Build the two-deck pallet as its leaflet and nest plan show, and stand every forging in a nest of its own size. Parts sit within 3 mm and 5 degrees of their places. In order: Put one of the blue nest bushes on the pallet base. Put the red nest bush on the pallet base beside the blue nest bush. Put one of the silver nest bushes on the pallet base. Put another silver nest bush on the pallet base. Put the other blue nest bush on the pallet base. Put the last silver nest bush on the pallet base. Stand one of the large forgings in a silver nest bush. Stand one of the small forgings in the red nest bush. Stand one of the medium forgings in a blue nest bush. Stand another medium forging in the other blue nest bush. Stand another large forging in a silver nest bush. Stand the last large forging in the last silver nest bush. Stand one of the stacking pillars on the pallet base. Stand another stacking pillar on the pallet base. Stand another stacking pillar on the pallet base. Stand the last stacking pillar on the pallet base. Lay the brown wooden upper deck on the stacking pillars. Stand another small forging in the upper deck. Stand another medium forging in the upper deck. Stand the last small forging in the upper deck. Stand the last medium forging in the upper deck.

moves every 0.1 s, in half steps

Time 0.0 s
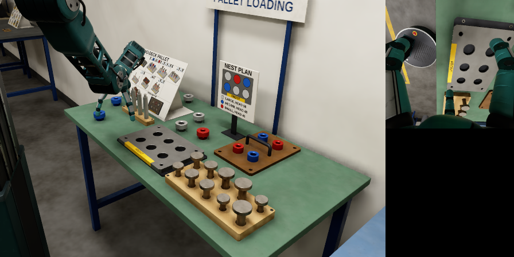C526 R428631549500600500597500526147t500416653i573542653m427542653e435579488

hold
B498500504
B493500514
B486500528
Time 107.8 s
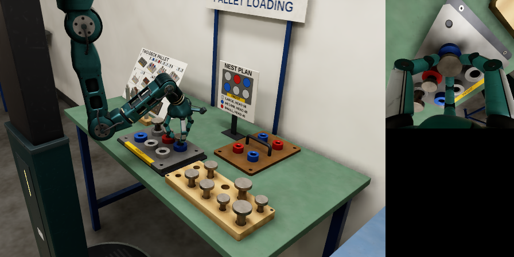C526 R488653539501600500431500427042t500470652i525515652m474515652e421627508

Rt500499500i501500500
Rt500499500i501501500m499501500
Rt500498500i502501500m499501500
Rt500495500i504503500m496502500
Rt500495500i505503500m495503500
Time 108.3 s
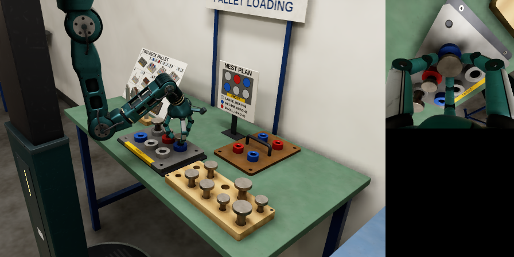C526 R488653539500600500431500427049t500466652i528516652m472516652e421627508

Rm496502500
hold
hold
hold
R500496500
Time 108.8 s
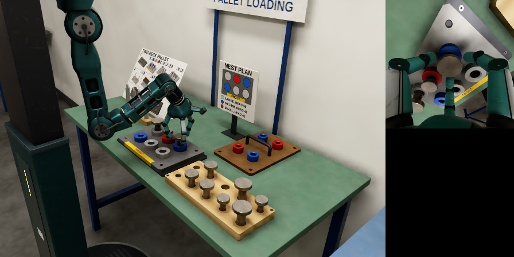C526 R488653539500600500431500427057t500463652i532519652m468519652e421627508

R500486500e500486500
R500472500e500470500
R500458500e500460500
R500450500e505458502
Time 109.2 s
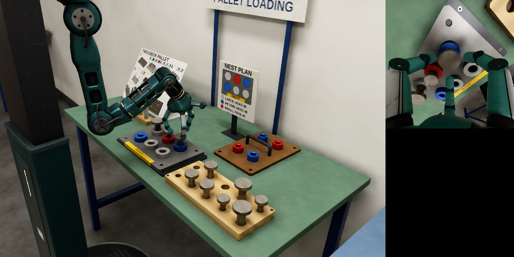C526 R488646539500600500431500427057t500463652i532519652m468519652e421622508

R500450500e505458502
R500456500e503458501
R500460500e500458500
R500456500e503458501
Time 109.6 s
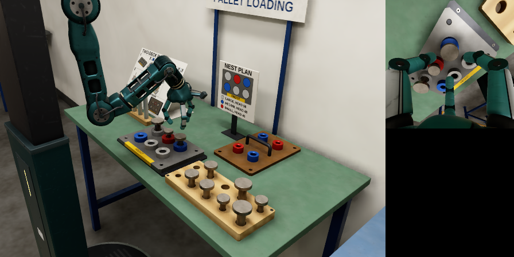C526 R488637539500600500431500427057t500463652i532519652m468519652e422613508

R500456500e502458499
R500460500e500458500
R500462500e497458499
R500458500e500458500
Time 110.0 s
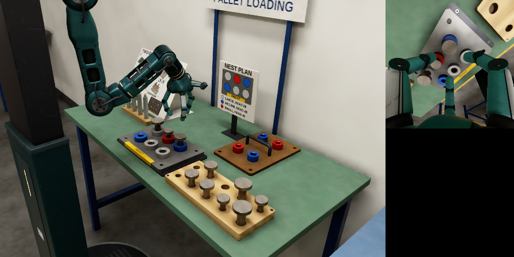C526 R488627539500600500431500427057t500463652i532519652m468519652e422604508

R500458500e500458500
R500466500e497458499
R500478500e492464497
R500490500
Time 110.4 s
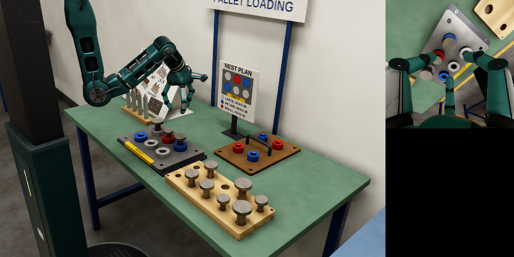C526 R488621539500600500431500427057t500463652i532519652m468519652e421595508

hold
hold
hold
hold
R500496491500502500500
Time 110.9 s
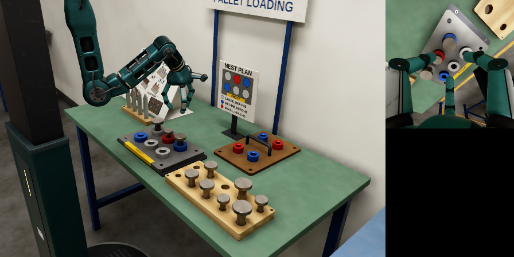C526 R488621539500600500431500427057t500463652i532519652m468519652e421595508

R504494479501504502500
R507506457501510502500
R514520437500514500500
R515532417500518500500
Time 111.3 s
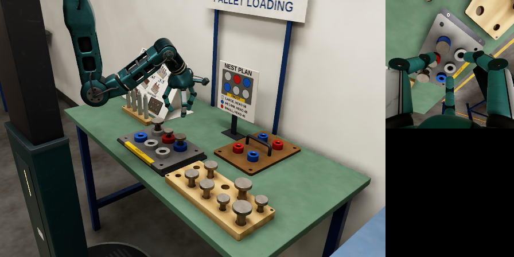C526 R490623531500600501427500432057t500463652i532519652m468519652e419595507

R517536405500522500500
R519538400499522498500
R518540398497522499500
R519540400497522499500
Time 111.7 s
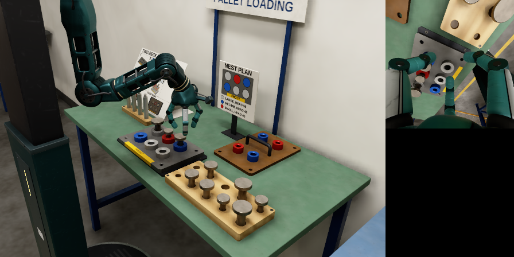C526 R494631510500600501417500445057t500463652i532519652m468519652e417595507

R519538400498522501500
R520538397498522501500
R521538399497522499500
R517536411497520499500
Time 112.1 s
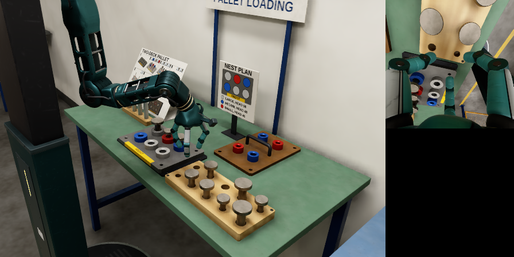C526 R498639488500600501409500459057t500463652i532519652m468519652e422595505

R514532428497516499500
R510528449497512499500
R506524469498508501500
R502514486
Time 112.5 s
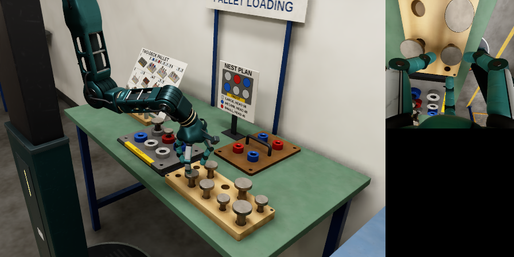C526 R500646476500600501405500468057t500463652i532519652m468519652e426594502

hold
R500498500499500498500
R500498500
hold
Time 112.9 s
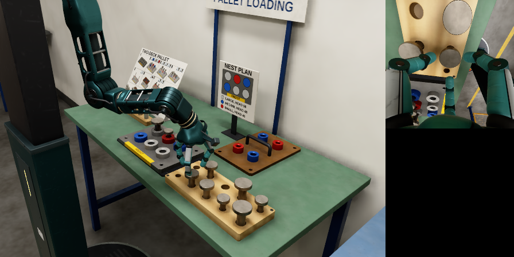C526 R501646476500600500405500468057t500463652i532519652m468519652e426594502

R500502500
R500510500
R500520500
R500526500
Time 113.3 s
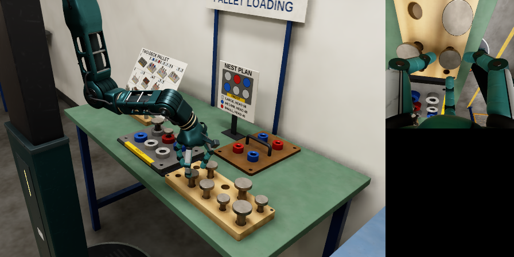C526 R501648476500600500405500468057t500463652i532519652m468519652e426595502

R500526500498500501500
R500522500
R500516500
hold
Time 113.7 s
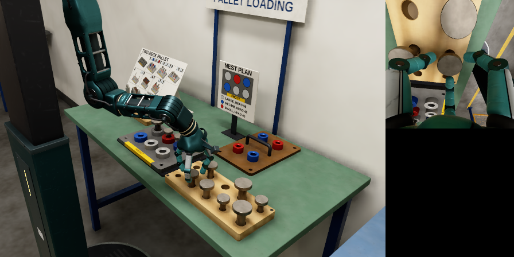C526 R501653476499600500405499468057t500463652i532519652m468519652e426595502

hold
hold
Rt500505500i496498500m504498500
Rt500510500i491495500m509495500
Rt500502500i496498500m503498500
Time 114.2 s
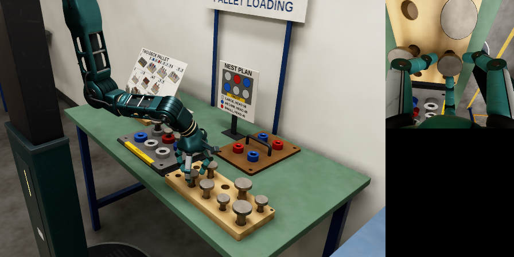C526 R501653476500600500405500468048t500468652i529517652m471516652e426595502

Rt500509497i487492495m513493495
Rt500517493i478487489m521488490
Rt500522491i472484485m527485486
R500492500
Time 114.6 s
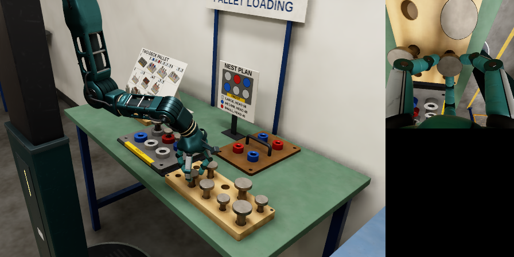C526 R501653476500600500405499468041t500470651i525515651m476514651e426595502

R500482500502500499500t500521491i474485486
R500464500
R500446500500498500500
R490442513500490500500
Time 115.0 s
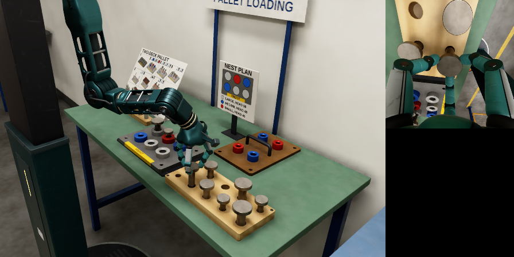C526 R500645476500600500406500467041t500471651i525515651m476514651e426595502

R476456535500478500500
R464474553500468500500
R460484564500464500500
R457492565500464500500
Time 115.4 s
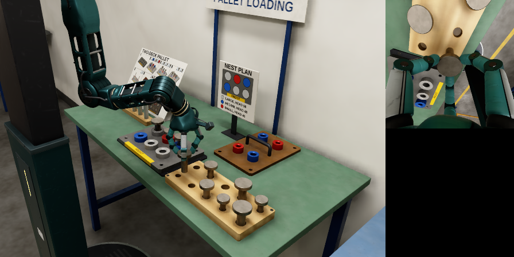C526 R493640487500600500416500446041t500471651i525515651m476514651e420595505

R457496565502462499500
R458496563503462501500
R458496563501462502500
R459498564501464502500
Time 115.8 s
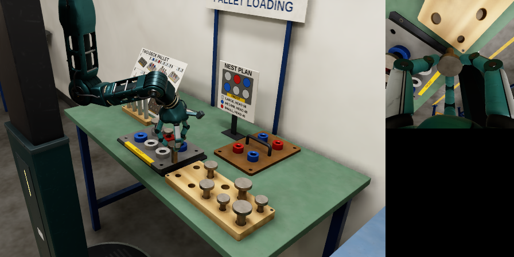C526 R484640501500600500434500425041t500471651i525515651m476514651e412595509

R459498564500464500500
R458496563500462500500
R458496563503462501500
R458496563503464501500
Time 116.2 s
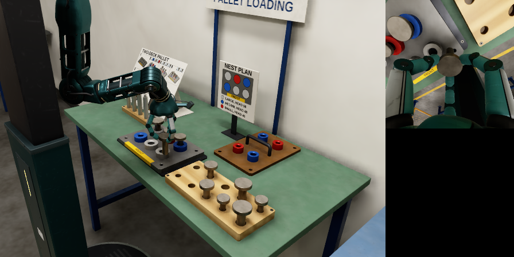C526 R474639515500600500457500410041t500471651i525515651m476514651e404594509

R459498564503464501500
R459498564500462500500
R458496563500462500500
R456496563503464501500
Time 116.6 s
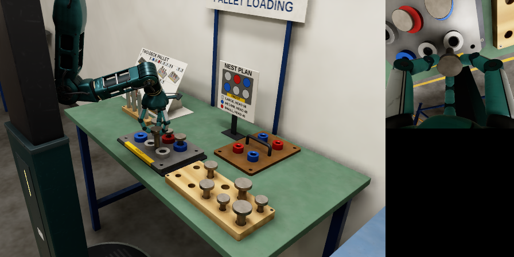C526 R465639528500600499484499401041t500471651i525515651m476514651e398593506

R458496563503464501500
R458496563501462502500
R459496564501462502500
R459498564503464501500
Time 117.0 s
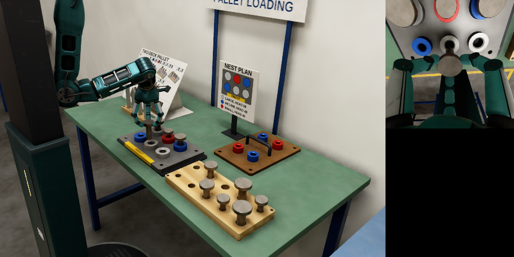C526 R456639542500600499512499401041t500471651i525515651m476514651e398593500

R459498564503464501500
R461498561503466501500
R467500554502470499500
R475502542500476500500
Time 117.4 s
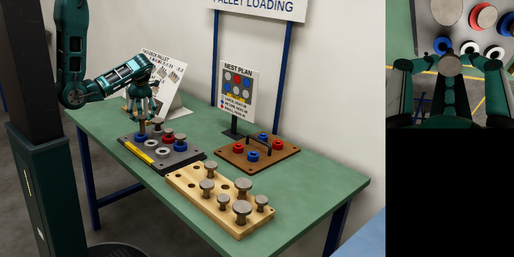C526 R448639554500600500536499407041t500471651i525515651m476514651e404593496

R483506530501482502500
R490506517503490501500
hold
hold
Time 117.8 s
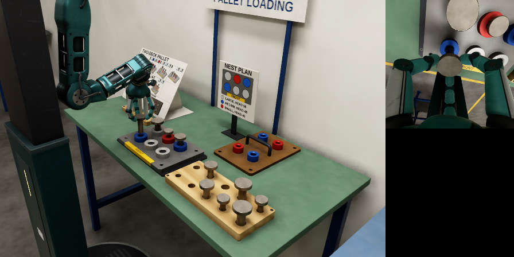C526 R446640557500600500542500409041t500471651i525515651m476514651e406594496

hold
R497504499i474484486m524486487
R497510499i474484486
R497512499i474484486
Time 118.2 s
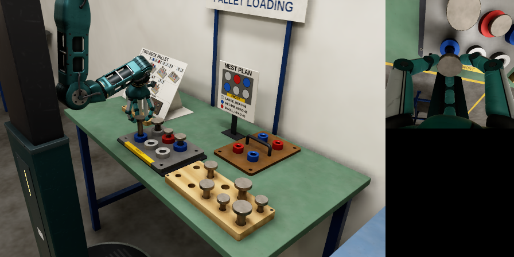C526 R446642557500600500542500409041t500471651i525515651m476514651e406594496

R500512500i475484486
R500514500i475484486
R500520500i475484486
R500526500i475484486
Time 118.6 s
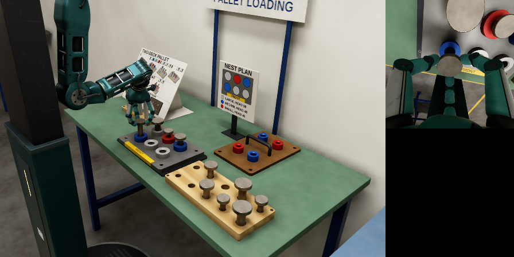C526 R446646557500600500542500409041t500471651i525515651m476514651e405594496

R500530500i475484486
R500526500i475484486
R499522498i475483486
R500516500i475483486
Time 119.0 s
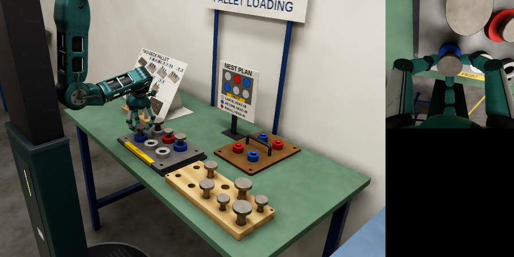C526 R446652557500600500542500409041t500471651i525515651m476514651e405593495

R500510500i475483486
Ri475483486
Ri475483486
R500500500i475483486
Ri475483486
R500502500t500516493i480487490m519489491
Rt500506498i493495498m507496498
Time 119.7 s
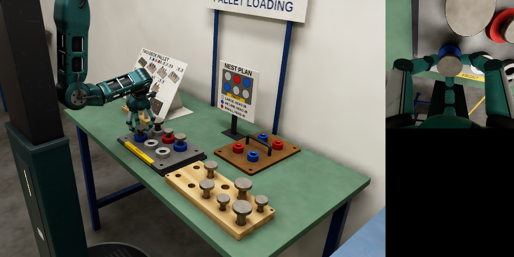C526 R446653557500600500542500409041t500471651i525515651m476514651e405593495

R500500500t500499500i501500500m499500500
R500498500t500499500
R500496500t500499500i501501500m499501500
R500488500t500498500i501501500m499501500
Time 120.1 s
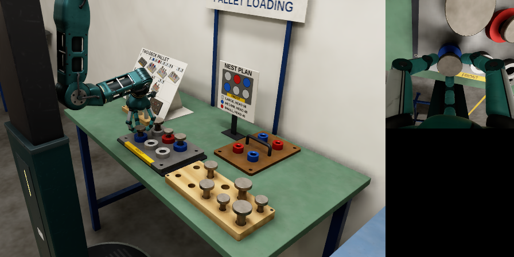C526 R446653557500600500542500409046t500468652i527516652m474515651e405593495

R503478497498502501500t500494500i505503500m495503500
R518474481498508501500t500491500i508504500m492505500
R536474462500518500500t500493501m493504501
R554482443500526500500m495503501
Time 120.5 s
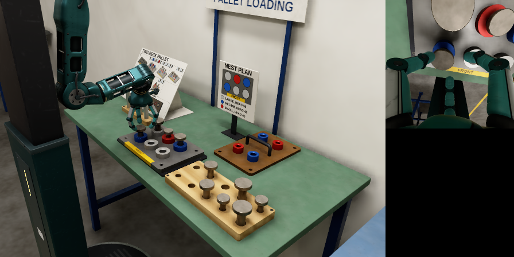C526 R450648553500600500536500407061t500460652i534520652m467519652e404593496

R569490428500534500500i502501501
R575494423500536500500
R577496422497536499500
R576498420497536499500
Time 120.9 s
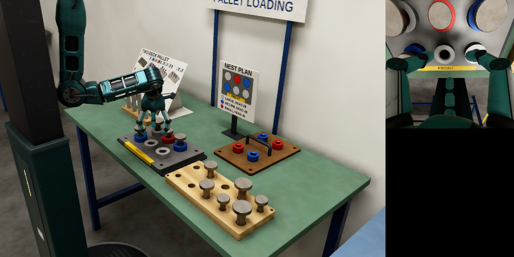C526 R465646538500600501511501401065t500459653i536521653m465520652e403594503

R576498420497538499500
R576496420497538499500
R578496419498538501500
R576496420498536501500
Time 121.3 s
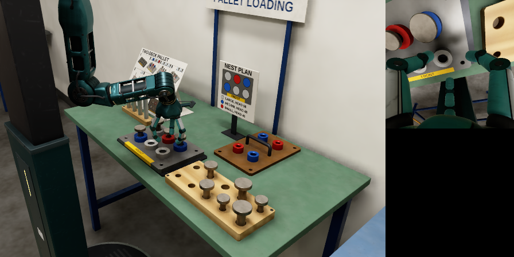C526 R481645521499600501483501401065t500459653i536521653m465520652e413595507

R576498420497536499500
R576498420497538499500
R576496420497538499500
R577496422497536499500
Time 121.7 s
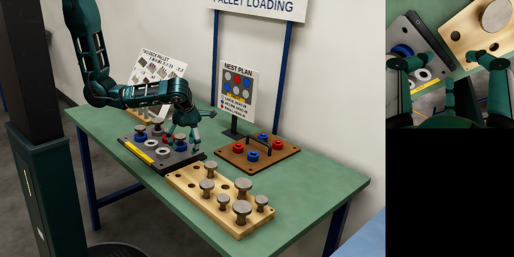C526 R498645503500600501457501410065t500459653i536521653m465520652e427595504

R575496423498536501500
R574496421499536498500
R574496421499536498500
R575496423499538498500
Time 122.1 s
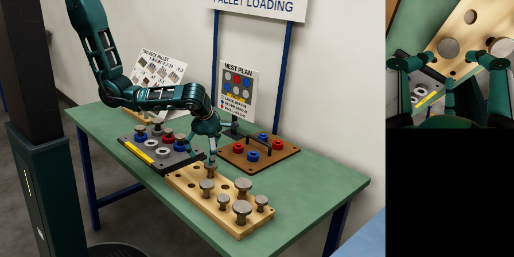C526 R514644487499600501434500425065t500459653i536521653m465520652e441591497

R577494422497538499500
R574496421497536499500
R573496424499534498500
R566500431499532498500
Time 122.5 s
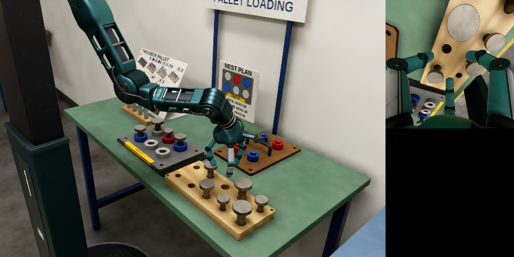C526 R530643470499600501416500445065t500459653i536521653m465520652e456584488

R555502443499528498500
R539506459499520498500
R525506473497512499500
R512504488497506499500
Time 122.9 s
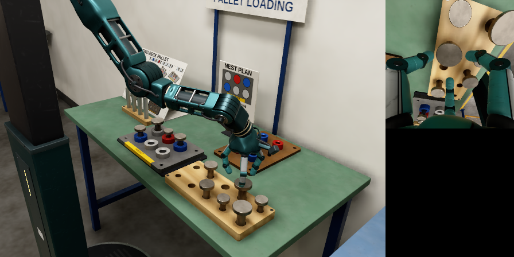C526 R539644460500600501409500459065t500459653i536521653m465520652e465576482

hold
hold
R501500502500500500500
hold
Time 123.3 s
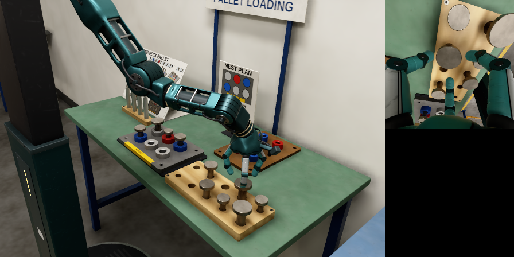C526 R540644460500600500408500460065t500459653i536521653m465520652e466576482

R500500500
R500502500
R503510501
R506518499
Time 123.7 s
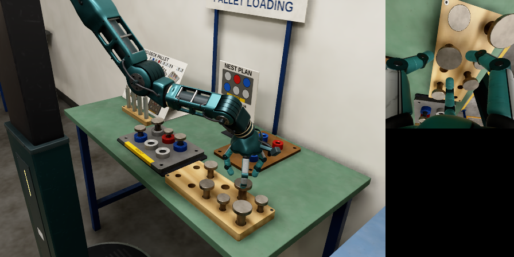C526 R540645460500600500408500460065t500459653i536521653m465520652e466575482

R504524500
R503524501
R500520500
R500514500
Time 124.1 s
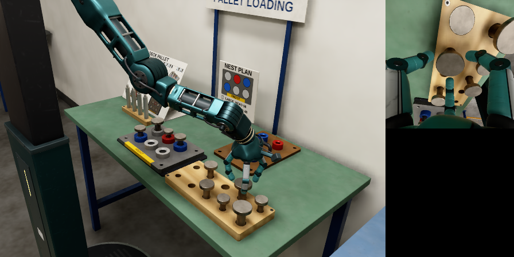C526 R541650460500600500408500460065t500459653i536521653m465520652e468573481

hold
hold
hold
Rt500506500i495497500m505497500
Rt500511500i490494500m510494500
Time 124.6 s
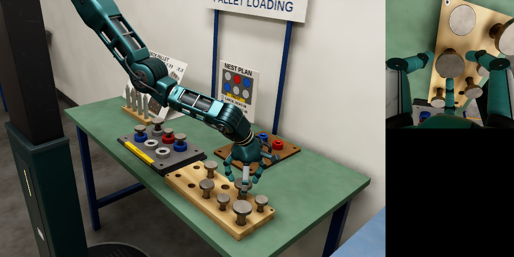C526 R541651460500600500408500460063t500460653i535520653m465520652e469573481

Rt500506499i492495498m507496499
Rt500501500i498499500m501500500
Rt500508498i490494497m509495497
Rt500518494i479488491m521488491
Rt500525490i469482484m530482485
hold
R500494500
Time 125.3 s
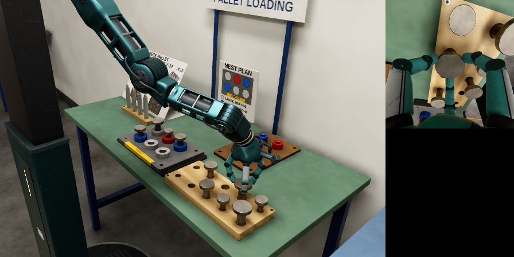C526 R541651460500600500408500460049t500468652i529517652m472516652e469573481

R500482500
R500468504499498498500
R497454512499494498500
R488452532500488500500
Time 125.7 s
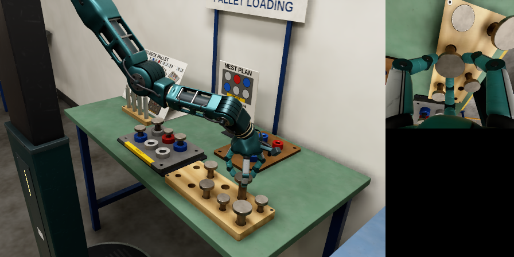C526 R540645462501600500410500457049t500468652i529517652m472516652e466576483

R478464560500478500500
R470480581500470500500i471483485m528484486
R469488593500466500500
R468488595501466502500
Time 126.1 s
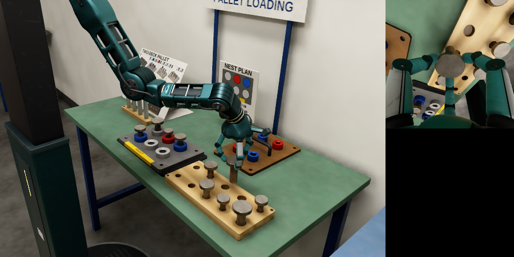C526 R534641479501600500421500438049t500468652i529517652m472516652e459583491

R469490597501464502500
R462490591500464500500
R451490587502464499500
R437490576503466501500
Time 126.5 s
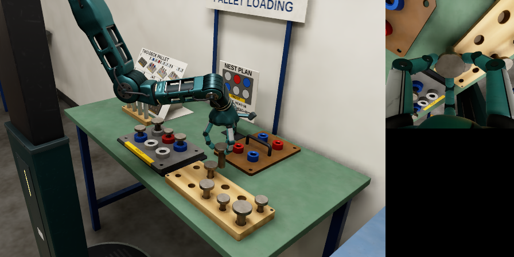C526 R525639499501600500440500420049t500468652i529517652m472516652e451588499

R427492567501466502500
R418494561501466502500
R413494556500464500500
R414494553500464500500
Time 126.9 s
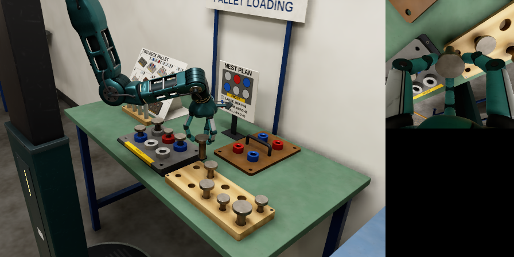C526 R507638511501600499463500407049t500468652i529517652m472516652e438593504

R414494553501464502500
R414494553501466502500
R415494555503466501500
R415494555501466502500
